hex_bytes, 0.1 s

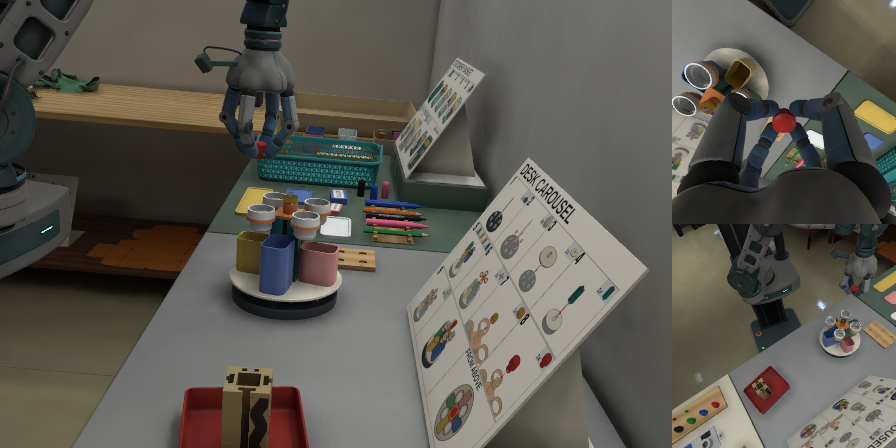R -110 252 1089, 0 100 0, 30 0 95, 27, tips 0 -23 157, 23 0 157, 0 23 157, -23 0 157. Camera 470, 3 33 94, 100 -8 0

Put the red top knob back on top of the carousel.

7A276B7E77FC80157BECA800800800800800800800800800800800800
